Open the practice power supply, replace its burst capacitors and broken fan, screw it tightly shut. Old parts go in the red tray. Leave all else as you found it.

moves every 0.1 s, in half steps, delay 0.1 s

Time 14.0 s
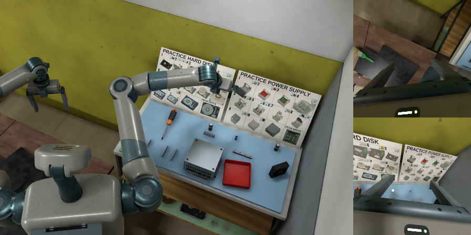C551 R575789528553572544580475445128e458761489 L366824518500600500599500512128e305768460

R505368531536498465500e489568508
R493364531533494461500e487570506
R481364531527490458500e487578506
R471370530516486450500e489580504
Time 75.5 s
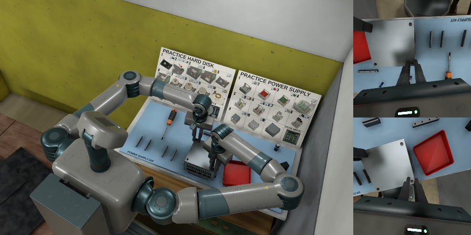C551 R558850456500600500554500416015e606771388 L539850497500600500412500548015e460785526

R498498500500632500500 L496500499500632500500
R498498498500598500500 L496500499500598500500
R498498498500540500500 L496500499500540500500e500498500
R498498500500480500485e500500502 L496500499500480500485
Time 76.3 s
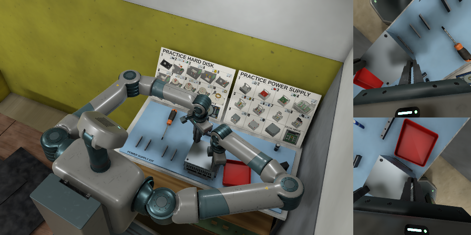C551 R558850456500600500527500404008e606771388 L539850496500600500430500571008e459785526

R496498499500344500500e499502504 L496500499500344500500
R498498498500342500500 L496500499500342500500e502504498
R498498498500342500500 L498500500500342500500
R498498498500342500500e500500500 L498500500500342500500
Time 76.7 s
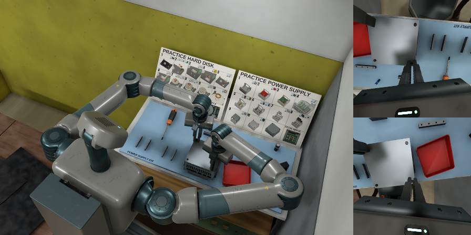C551 R558850456500600500590500456008e606771388 L539850496500600500400500496008e459785526

R498498498500342500500 L498500500500342500500
R498498498500344500500 L498500500500340500500
R498498498500344498500e500500502 L498500500500340500500
R498498498500344498500 L498500500500340500500
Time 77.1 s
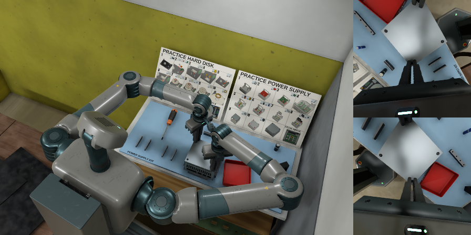C551 R557850456499600500593500538008e606772388 L539850496500600500437500422008e460786526

R500498498500342498500 L498500500500342500500
R500498498500342498500e500502502 L498500500500342500500e502506498
R500498498500342500500 L498500500500342500500
R500498498500342500500 L498500500500340500500
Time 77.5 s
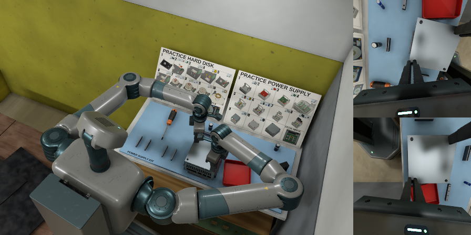C551 R557850456500600500533500594008e606772388 L539850496500600500516500401008e460787526

R500498500500342498500e499500504 L498500500500340500500
R500498500500342498500 L498500502500342500500
R500498500500350498500 L498500502500350500500
R500498500500372500500 L498500502500370500500
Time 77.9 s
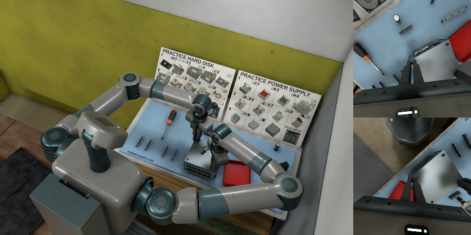C551 R557850456500600500451500587008e606772388 L539850496500600500585500447008e460789526

R500498500500408500500 L498500500500406500500
R500498500500466500500e500498500 L498500500500464500500e502498498
R500498500500526500510 L498500500500526500510
R500500500500584498507 L498500500500582500507
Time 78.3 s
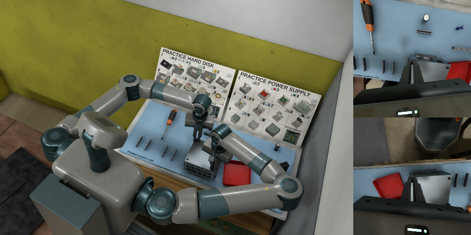C551 R557850456500600499418500557010e606772388 L539850496500600500599500490008e460789526

R498500500500622498500e499498504 L498500500500622498500
R496498499500644498500 L498498500500644498500
R498498500500654500500 L496498497500654498500
R498498500502656500500e500498500 L498498500500658500500e504490501
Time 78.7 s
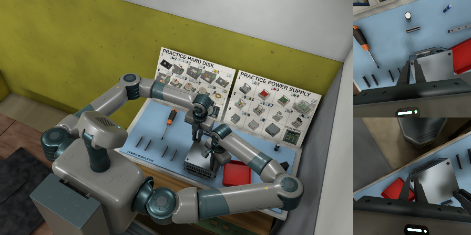C551 R558850456500600500466500594015e606772388 L539850496500600500575500434015e459789526

R498498500500658500500 L498498500500658500500
R498498500500658500500 L498498500500658500500
R496498499500656500500 L498498500500656500500
R496498499500638500500e499498504 L498498500500638498500e502494500
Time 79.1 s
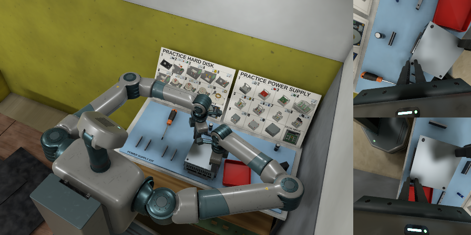C551 R558850456500600500548500588015e606772388 L539850497500600500501500400015e460787526

R496498499500612500500 L498498500500612498500
R498498500500556500500 L496498497500556498500
R498498500500498500485 L496498499500498500485
R498498500500438500500 L496498499500436500500
